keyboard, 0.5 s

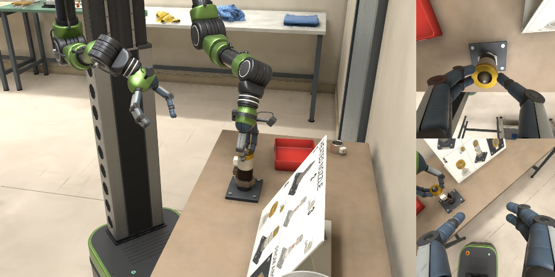R -145 506 1142, 40 77 -50, -78 0 -63, 73, tips 0 -46 146, 12 45 147, -12 45 147. L 105 626 1155, 2 100 8, -39 8 -92, 36, tips 0 27 145, 12 -26 146, -12 -27 147. Base. Camera 765, 0 45 89, 100 1 0

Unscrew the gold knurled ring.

L> k1 q19 x15
